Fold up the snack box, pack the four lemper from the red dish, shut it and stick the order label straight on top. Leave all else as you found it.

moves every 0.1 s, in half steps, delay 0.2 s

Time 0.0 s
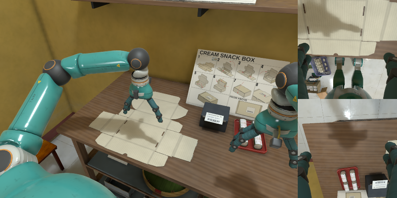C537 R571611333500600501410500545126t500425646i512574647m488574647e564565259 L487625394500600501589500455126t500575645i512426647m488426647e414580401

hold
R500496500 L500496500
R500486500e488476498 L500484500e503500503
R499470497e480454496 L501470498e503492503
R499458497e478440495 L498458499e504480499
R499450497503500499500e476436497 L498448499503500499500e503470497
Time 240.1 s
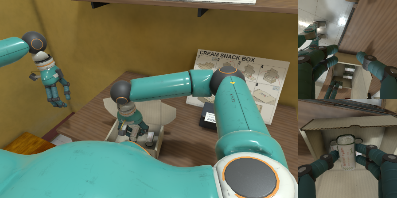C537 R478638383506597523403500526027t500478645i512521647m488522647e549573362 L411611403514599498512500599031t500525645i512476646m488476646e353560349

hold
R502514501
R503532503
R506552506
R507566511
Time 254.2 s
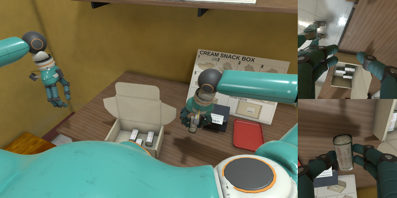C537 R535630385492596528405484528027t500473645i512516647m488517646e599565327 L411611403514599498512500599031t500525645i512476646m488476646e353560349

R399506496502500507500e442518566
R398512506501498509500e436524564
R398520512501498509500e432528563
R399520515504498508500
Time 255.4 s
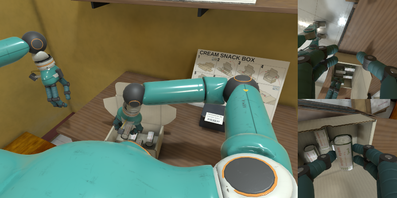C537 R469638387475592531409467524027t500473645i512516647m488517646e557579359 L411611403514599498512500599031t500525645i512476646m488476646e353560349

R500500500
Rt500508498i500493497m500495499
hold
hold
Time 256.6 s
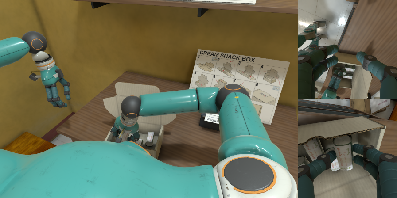C537 R466651389475591532409466524027t500473645i512516646m488517646e554586359 L411611403514599498512500599031t500525645i512476646m488476646e353560349

R494530506
R496520505
hold
hold
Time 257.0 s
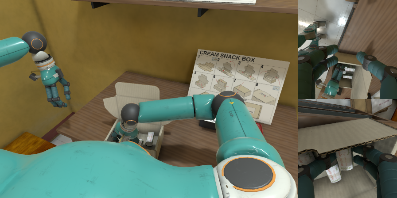C537 R465659390475591532409466524027t500473645i512516646m488518646e552592358 L411611403514599498512500599031t500525645i512476646m488476646e353560349

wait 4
R500498500
hold
hold
hold
R500502500
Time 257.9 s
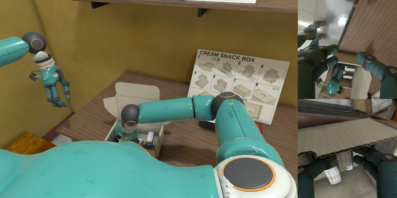C537 R465659391475591532409466524027t500473645i512516646m488518646e552592358 L411611403514599498512500599031t500525645i512476646m488476646e353560349

R500506500
R500508500
R500510500
R500510500
R500510500
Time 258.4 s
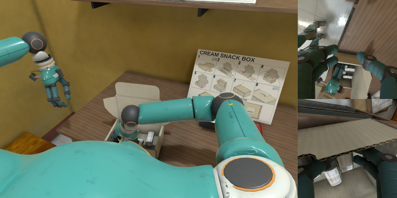C537 R465661391475591532409466524027t500473645i512516646m488518646e552593358 L411611403514599498512500599031t500525645i512476646m488476646e353560349

R500510500
R500500500
hold
hold
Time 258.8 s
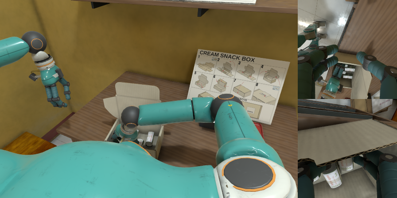C537 R465662391474591533409466524026t500473645i512516646m488518646e551594358 L411611403514599498512500599031t500525645i512476646m488476646e353560349

hold
hold
hold
Rt500504499i500497499m500497499 L515500500
Rt500499500i500499500m500499500 L535500501
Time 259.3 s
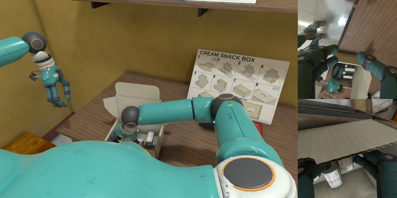C537 R465661391475591532409466524026t500473645i512516646m488518646e551594358 L411611403514599498512500599031t500525645i512476646m488476646e353560349

R501498498t500498500i500502500m500502500 L563500499
R501496498t500498500i500503500m500503500 L584498499
R502486501t500497500i500504500m500504500 L588498500
R502472501t500496500i500509500m500508500 L576498499
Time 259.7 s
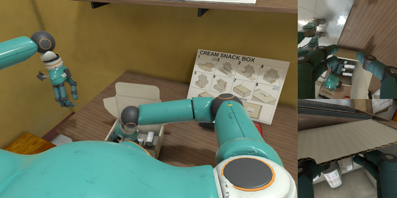C537 R465661391475591532409466524030t500471645i512518646m488519647e552593358 L421611403514599498512500599031t500525645i512476646m488476646e356561353

R504450495t500498500 L549500498
R507430490t500501500i500506500 L523500499
R513418485500494500500t500503500i500503500m500503500 L506500500500500500500
R522416482501486498500 L502500501
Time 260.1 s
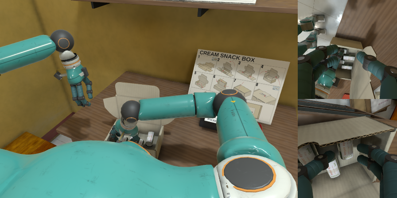C537 R466653390474591532409466524041t500468645i512526646m488526647e553590359 L434610403514599498512500599031t500525645i512476646m488476646e365563361

R539428481502472492500
R558444482502458488500
R572454485502446488500
R579460487502438486500
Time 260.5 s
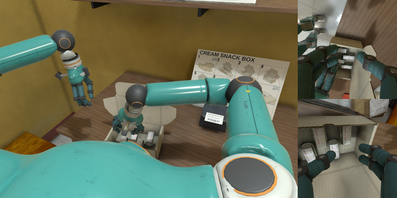C537 R472637386473591530405469510040t500471645i512528646m488528647e560579358 L435610403514599498512500599031t500525645i512476646m488476646e366563362

R587464489502436486500
R592466489502436486500
R595466490503436484500e564462449
R597466492505436485500e556464448
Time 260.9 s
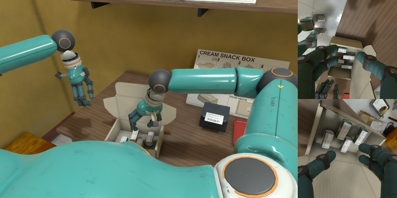C537 R490628383471594520408478467040t500471645i512528646m488528647e576570350 L435610403514599498512500599031t500525645i512476646m488476646e366563362

R595466496505436485500
R596466503503436484500
R590464513503436484500
R585464524502436486500
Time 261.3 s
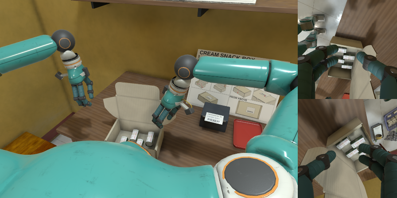C537 R511621382475596510432490428040t500471645i512528646m488528647e589563339 L435610403514599498512500599031t500525645i512476646m488476646e366563362

R578466533502438486500
R573468535504444487500
R554476529504456489500
R534484519502472492500
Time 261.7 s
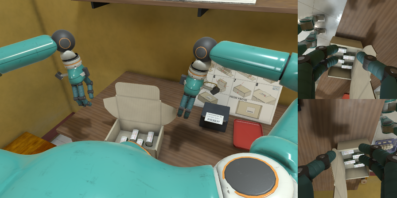C537 R529613387482598502470497405040t500471645i512528646m488528647e593560334 L435610403514599498512500599031t500525645i512476646m488476646e366563362

R516494509501486496500
R506498502
hold
hold
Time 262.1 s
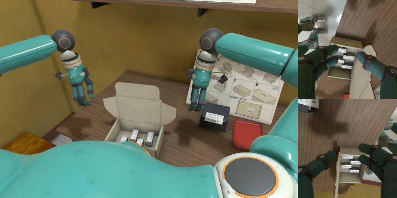C537 R536610390486599501488499401040t500471645i512528646m488528647e593559334 L435610403514599498512500599031t500525645i512476646m488476646e366563362

hold
B497504496
B493512490
B489520484
B485526479
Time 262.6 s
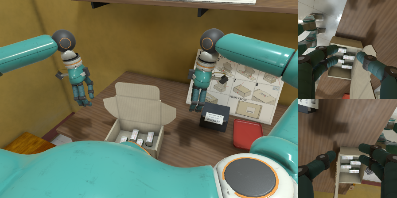C537 R536610390486599501487499401040t500471645i512528646m488528647e592559333 L435610403514599498512500599031t500525645i512476646m488476646e365563362

B482530476
B481532474
B482531475
B485527478
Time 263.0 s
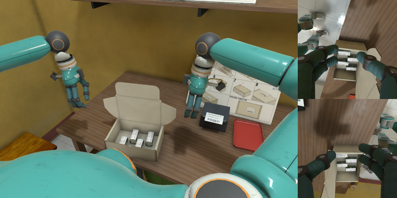C537 R530610381486599502481499402040t500471645i512528646m488528647e584559322 L431610400514599497518500598031t500525645i512476646m488476646e359563363

B488521483
B492514489
hold
hold
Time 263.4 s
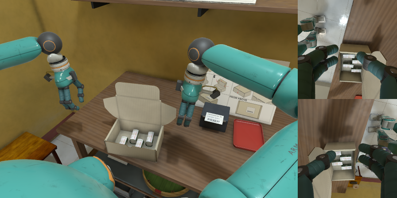C537 R523610371487599503474499403040t500471645i512528646m488528647e574559309 L425610397514599496525500597031t500525645i512476646m488476646e352563365

hold
hold
hold
hold
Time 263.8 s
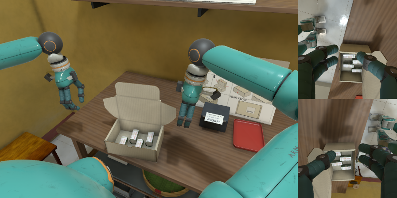C537 R524610371486599503474499403040t500471645i512528646m488528647e573559308 L426610397514599496525500597031t500525645i512476646m488476646e351563366

hold
hold
R498500514504500501500t500504500i500496500m500496500 L512500510503500499500
R492498533508500502500t500503500i500498500m500497500 L524498522504500495500
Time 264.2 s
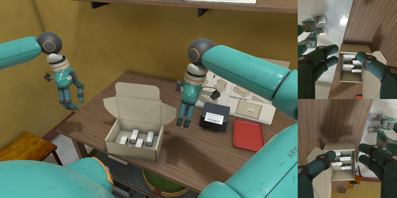C537 R524610371486599503474499403040t500471645i512528646m488528647e573559308 L426610397514599496525500597031t500525645i512476646m488476646e351563366

R484498558511500504500t500503500i500497500m500497500 L544498541507500490500
R480498578515498507500t500502500m500498500 L558496556511500485500
R477496587518498508500t500506499i500496499m500495499 L565496560514502483500
R480496586519498506500t500502500i500499500m500498500 L564496558513502485500
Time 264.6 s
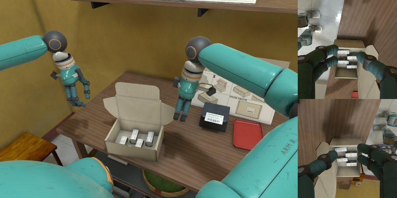C537 R521610380484598509474505403034t500474645i512525646m488525647e571560311 L433610403519598500525495597032t500525645i512476646m488476646e355564368

R484496566515500505500t500499500m500501500 L547498544510500488500
R488498545511500504500 L529500528507500492500
R493498521m500501500e494496506 L513500512
hold
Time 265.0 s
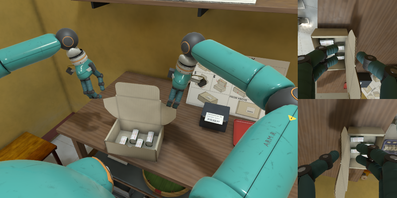C537 R517609396479596520475514404030t500476645i512523646m488523646e564563319 L444609415528596507525485596032t500525645i512476646m488476646e364566372

hold
hold
hold
hold
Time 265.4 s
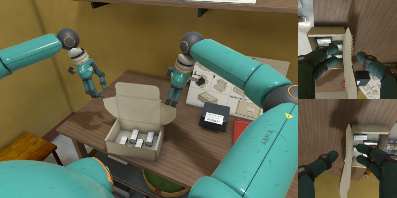C537 R516609398479595521475516405032t500475645i512523646m488524646e564562320 L445609415529595508525484595032t500525645i512476646m488476646e365567372

R497508501 L502508501
R497520503 L506518502
R494536506 L511534504e510508503
R493546508 L515544505
R491552508 L518550503
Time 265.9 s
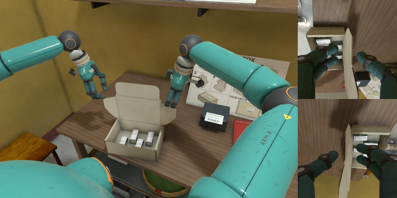C537 R516612398479595521475516405032t500475645i512523646m488524646e563563321 L446612416529595508525484595032t500525645i512476646m488476646e366568372

R491552508499502502500 L518550503
R494538506 L513536504
R494524505 L508520502
R497512501 L502508501
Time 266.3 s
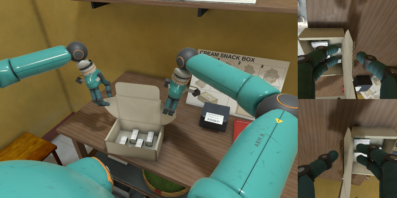C537 R514623400479595521474515405032t500475645i512523646m488524646e562569322 L450622417529595508525484595032t500525645i512476646m488476646e368572373

L500504500
hold
R500500500
Rt500504500i500496500m500496500 Lt500497500i500504500m500503500
Rm500495500 Lt500496500m500504500
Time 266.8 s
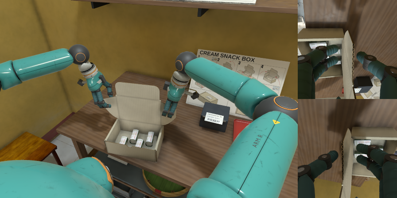C537 R514625400479595521474515405032t500475645i512523646m488524646e562571323 L450624417529595508525484595032t500525645i512476646m488476646e369574373

Rt500504500i500496500 Lt500496500i500504500
Rt500504500i500496500m500495500 Lt500496500i500504500m500504500
Rt500504500i500496500m500495500 Lt500496500i500504500m500504500
Rt500504500i500496500m500495500 Lt500496500i500504500m500504500
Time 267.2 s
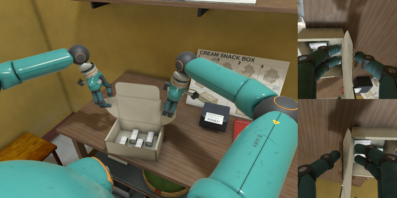C537 R514625400479595521474515405023t500479645i512520646m488520646e562571323 L450624417529595508525484595024t500521645i512480646m488479646e369574373

Rt500504500i500496500m500495500 Lt500496500i500504500m500504500
Rt500504500i500496500m500495500 Lt500496500i500504500m500504500
Rt500504500i500496500m500495500 Lt500496500i500504500m500504500
Rt500504500i500496500m500495500 Lt500496500i500505500m500504500
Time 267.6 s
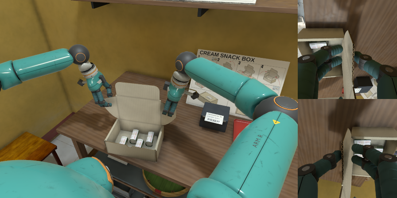C537 R514625400479595521474515405013t500484645i512515646m488514647e562571323 L450624417529595508525484595015t500517645i512485646m488484646e369574373

Rt500504500i500496500m500495500 Lt500496500i500505500m500504500
Rt500504500i500496500m500495500 Lt500498500i500505500m500504500
Rt500504500i500495500m500495500 Lt500501500i500505500m500504500
Rt500504500i500495500m500499500 Lt500502500i500505500m500504500
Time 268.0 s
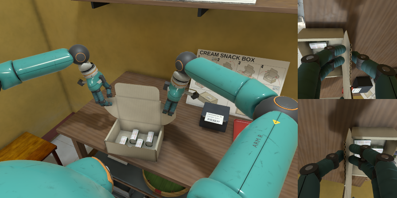C537 R514625400479595521474515405004t500489645i512511646m488508647e562571323 L450624417529595508525484595006t500512645i512490646m488488646e369574373

Rt500499500i500495500 Li500504500m500504500
Rt500503498i500499499m500496498 Lm500504500
Rt500507496i500497497m500493497 Lt500498499m500500499
Ri500497498m500494498 Lt500494498i500503498m500502499
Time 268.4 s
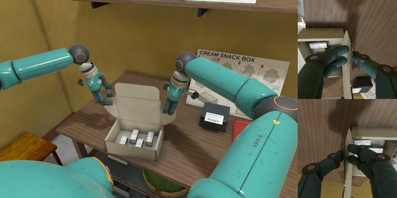C537 R514625400479595521474515405001t500489646i512507647m488507647e562571323 L450624417529595508525484595003t500514645i512494647m488493646e369574373

Rm500495498 Lt500493498i500504498m500502499
R500500500500502500500t500506498 L500500500499498502500
R499500497500506500500 L501500498499494502500i500506498m500502499
R497500495500520500500 L500500494498480499500m500503499
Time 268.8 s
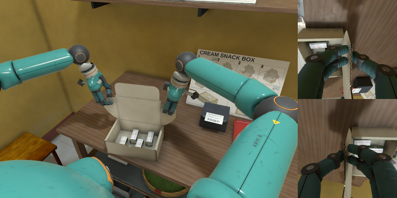C537 R514625400479595521474515405000t500490645i512508646m488506647e562571323 L450624417529595508525484595000t500512645i512495646m488495646e369574373

R495500490497536501500 L500500487496466499500t500495498
R492500487497550503500 L501500484494452500500
R490502484496558505500e504486495 L502500482492442500500
R488502486496562507500 L504500480492436498500
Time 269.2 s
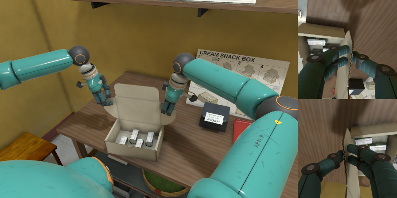C537 R513625399482596524456514411000t500490645i512507646m488507647e563570322 L450624415527596511507486599000t500512645i512496646m488494646e369573373

R485502487496564507500 L507500479493436496500t500494498i500502499m500504498
R483502488496564507500 L508502480493436496500
R481502488498564508500 L510500480495436494500i500499500m500505498e508492502
R478502489500564508500 L512502481497436495500e511492504
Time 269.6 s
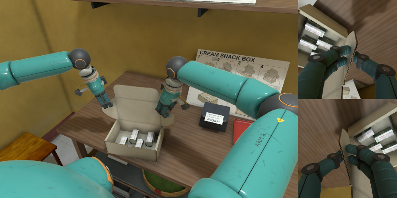C537 R511625396490596528421509440000t500489646i512505645m488508647e563568321 L450624412523596518462492592000t500513645i512498646m488494646e368572373

R478502491502564507500 L514502481498436493500e515496505
R477504493505564506500 L516502482500436494500i500502499
R477504493506564506500 L516502482502436492500
R476504495509564505500 L518504483505436491500
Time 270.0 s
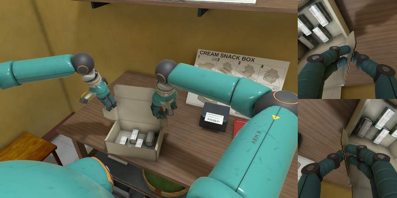C537 R507625394498595531402504483000t500489646i512505645m488507647e561567323 L453624408517595525424497564000t500513645i512497646m488494646e370571373

R477506493511562504500 L516506482507438492500
R477512487518552503500e483502516 L511510478514448490500
R479518479525542500500 L506518473525460487500
R484530466537524495500 L497530463536476486500
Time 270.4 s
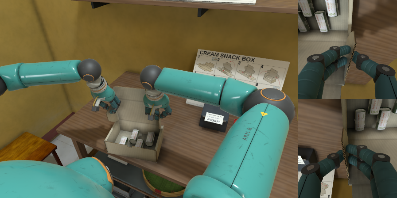C537 R503626392510593536404500528000t500490646i512505646m488507647e557568327 L455625404510593535403501524000t500513645i512498645m488494646e375572375

R484540457545510489500 L492540458544490486500
R488548457548500486500 L488548458550500488500
R489554461549494484500i500498499 L488552465552504489500
R491558468550492482500 L488556471554506489500
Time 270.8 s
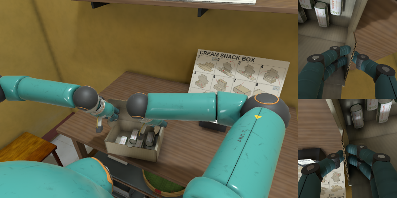C537 R500632385522578559409494542000t500490645i512506646m488507647e557572327 L455631397512578561401506511000t500512645i512498645m488494646e375578374

R494558473550492482500 L489556474553508491500
R496550480543494484500 L491548481544508493500e514560488
R498540485531496487500 L494536486533506496500
R499526491518498491500 L498520493520502498500
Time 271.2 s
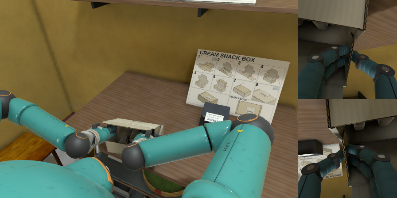C537 R499642379526549583406492534000t500490645i512505646m488507647e554587328 L453642391520549585402508518000t500512645i512497646m488494646e375592372

R499514496508498496500 L499510497509500499500
hold
hold
hold
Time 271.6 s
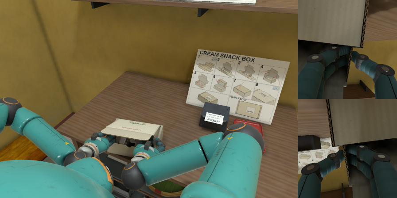C537 R498646378526537589405492531000t500490645i512505646m488507647e551595328 L452645390522537590403507521000t500512645i512496646m488494646e377599371

hold
Li500504498
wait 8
Rt500503499i500499499m500497499 Lt500497499i500502499m500502499
Rt500499500i500499500m500499500 Lt500501500i500501500m500501500
Rt500498500i500502500m500502500 Lt500502500i500498500m500498500
Rt500497500i500503500m500503500 Lt500503500i500497500m500497500
Rt500497500i500505500m500504500 Lt500503500i500496500m500496500
Rt500493500i500509501m500509500 Lt500507500i500488500m500491500
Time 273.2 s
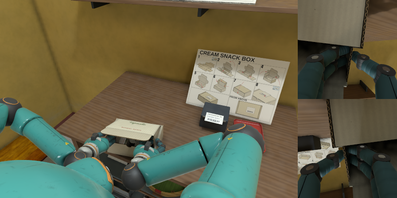C537 R498646378526537589405493531002t500488646i512506646m488508647e551595328 L452645390522538590403507521002t500514646i512495646m488493646e377599371

Ri500510501m500509500 Li500488501m500490501
Rt500495500i500508501 Lt500503500
Li500495501
Li500497500m500498500
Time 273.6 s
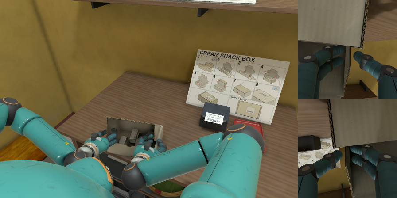C537 R498646378526537589405493531017t500481646i512515646m488517647e551595328 L452645390522538590402507521018t500520646i512485647m488484646e377599371

hold
Ri500501500 Lm500499500
R499500497e494494505 L499500497
R500498494499500497500 L498496493
R497492484497498497500 L495490484497502501500
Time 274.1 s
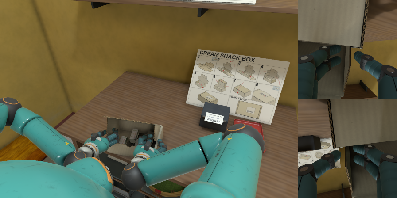C537 R498646378527537589405493531022t500480646i512518647m488519647e551595328 L452645390522538590402507521021t500520646i512481647m488481647e377599371

R494484473494498498500 L491484474496504505500
R491474462492498498500 L488474465496504505500
R489466455490498499500 L488466458494502505500
R490468459491498501500 L489466461492500506500
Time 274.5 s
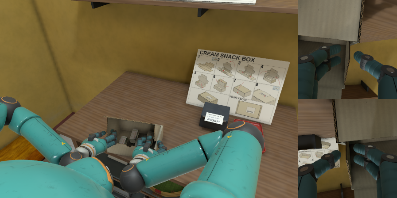C537 R497644374526540588405495530022t500480646i512519647m488519647e551593328 L451642385523540589403505523021t500520646i512481647m488481647e376598371

R492474470493500502500 L492472470492500504500
R497484482 L495484482e505490504
R498492493498500499500 Le505492504
hold
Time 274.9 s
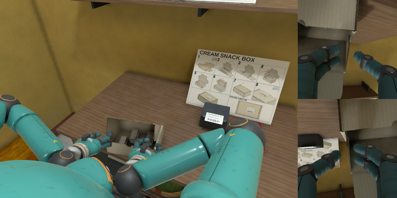C537 R495638366525545586405497530022t500480646i512519647m488519647e552591328 L449636378523545586403504523021t500520646i512481647m488481647e377596372

hold
hold
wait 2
L501500498498500499500e483532486
Le468564473
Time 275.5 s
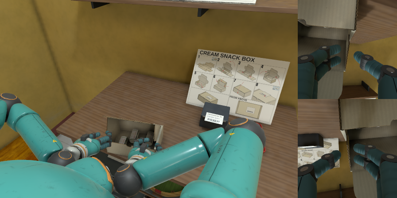C537 R495637365525545586404497529022t500480646i512519647m488519647e551591329 L449636377522545587403504523021t500520646i512481647m488481647e378595372

L500500500e465576464
Le469576459
Le474574454
Le478574449
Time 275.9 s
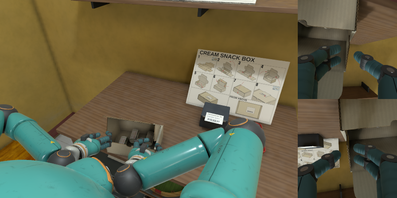C537 R495637365525545585404497529022t500480646i512519647m488519647e552591329 L449636377522546586403504523021t500520646i512481647m488481647e373606367

Le482572444
Le487572440
Le492572437
Le496568432
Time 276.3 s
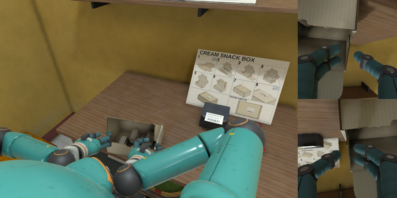C537 R495637365525545586404497529022t500480646i512519647m488519647e552591329 L449636377522546586403504523021t500520646i512481647m488481647e368621357

Le502566427
L503500499e508562421
Le514560416
L502498501e519556414
